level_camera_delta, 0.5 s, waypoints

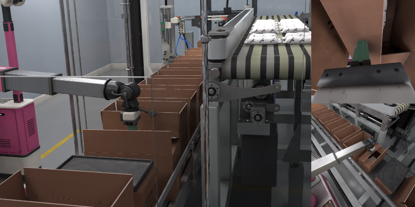R -125 567 1663, 0 100 1, -20 1 -98, 0. Camera 801, -1 26 97, 100 5 0

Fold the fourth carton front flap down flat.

R499521496500500500501
